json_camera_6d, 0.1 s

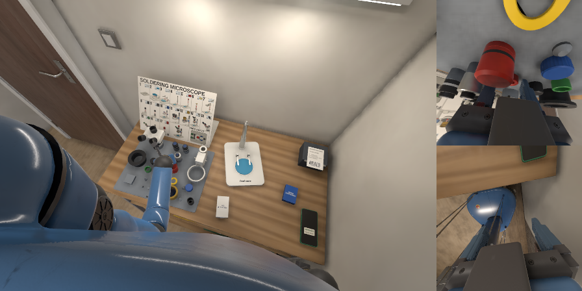R 244 439 663, 1 47 88, 95 25 -15, 94. L -270 71 1026, -21 -3 98, -93 32 -19, 50. Base. Camera 942, 0 -52 -86
{"right": {"position": [0.244, 0.439, 0.663], "rotation": [0.297, -0.843, 0.449, 0.955, 0.255, -0.153], "gripper": 0.094}, "left": {"position": [-0.270, 0.071, 1.026], "rotation": [0.302, 0.948, 0.100, -0.929, 0.316, -0.191], "gripper": 0.050}, "base": [0.000, 0.000, 0.000]}

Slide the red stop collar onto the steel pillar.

{"right": {"position": [0.244, 0.438, 0.663], "rotation": [0.297, -0.843, 0.449, 0.955, 0.255, -0.153], "gripper": 0.094}, "left": {"position": [-0.271, 0.071, 1.027], "rotation": [0.298, 0.949, 0.104, -0.931, 0.313, -0.186], "gripper": 0.027}, "base": [0.000, 0.000, 0.000]}
